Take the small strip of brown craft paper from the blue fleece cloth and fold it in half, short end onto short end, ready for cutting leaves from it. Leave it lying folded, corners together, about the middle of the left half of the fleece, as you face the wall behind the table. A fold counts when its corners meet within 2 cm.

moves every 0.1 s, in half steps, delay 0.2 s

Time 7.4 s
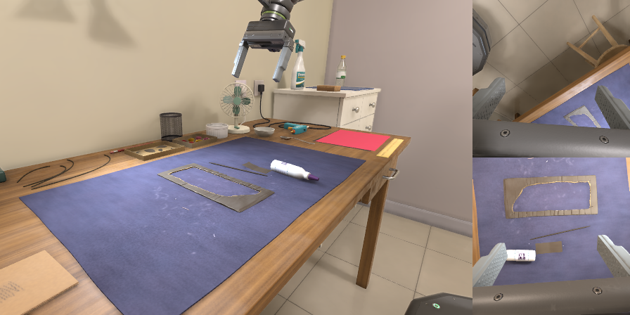C517 R509503414470591472424494565110e578429475 L576497282475595519404478482110e649477300

hold
hold
R505502503 L503504501
R505512503e499528498 L504514501e497512499
R504524501e499538498 L504526501e497526497
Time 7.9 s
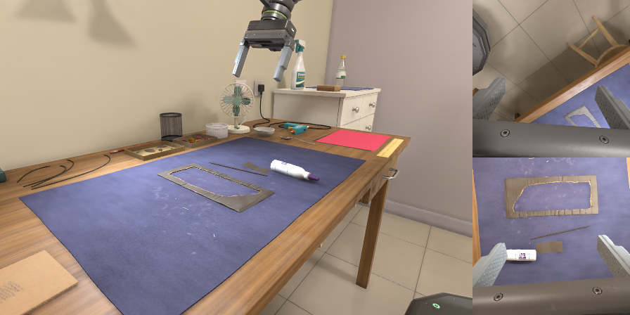C517 R509504414470591472424494565110e578429476 L576497282475595519404478482110e650477300

R504532499e499548498 L502534499e497536497
R502540499e499560498 L502542499e497538499
R503550501e504574499 L504552499e501542502
R505546503e502566499 L504548501e500540500
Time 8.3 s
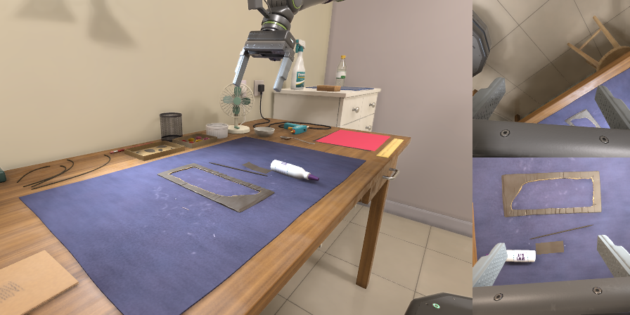C517 R509511414470591472424494565110e578437476 L576505282475595519404478482110e650485300

R505536503e499550498 L503536501e497536499
R504532501e499546498 L503534501e495536497
R504536501e499552498 L504538501e497538499
R503538501e499556498 L504540501e497538499
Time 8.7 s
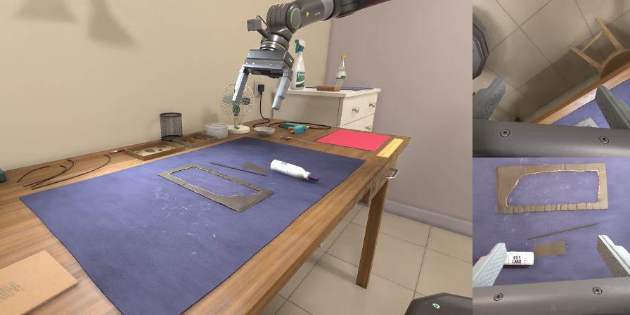C517 R509520414470591472424494565110e578446476 L576514282475595519404478482110e650492300

R503536501e499552498 L502536499e497536499
R504536501e499550498 L502536499e497536497
R504536501e499552498 L502538499e497538499
R504538501e499554498 L504540501e497538499
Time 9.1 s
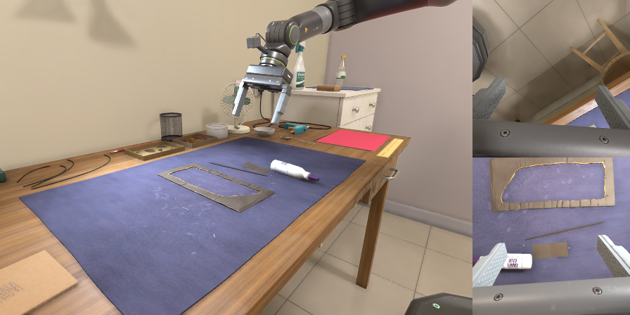C517 R509529414470591472424494565110e578455476 L576523282475595519404478482110e650501300

R503536501e499552498 L504538501e497538499
R503536501e499552498 L503538501e497538499
R503536501e499552498 L502538499e497538499
R504534501e499548498 L502536499e497536497
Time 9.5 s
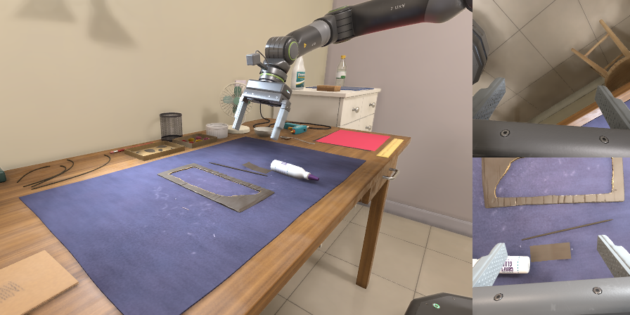C517 R509538414470591472424494565110e578464476 L576532282475595519404478482110e650510300

R504534501e499548498 L504536499e497536499
R504532501e499548498 L504534501e497536499
R503528501e497538499 L503528501e495534497
R503516501e497524497 L503518501e494524496
